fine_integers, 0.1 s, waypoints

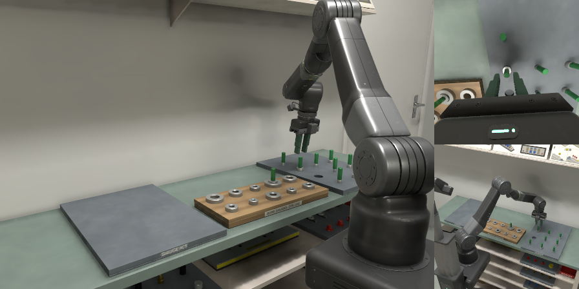R 555 -385 101, 14 -1 -99, -9 -100 -1, 29. Base. Camera -213 694 420, 74 -64 -23, -65 -76 0
55454,-38546,10084,31303,-1473,2163,2923,0,0,0

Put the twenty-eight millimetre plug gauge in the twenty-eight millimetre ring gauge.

55477,-38630,9806,31172,-1478,2162,2923,42,55,-8
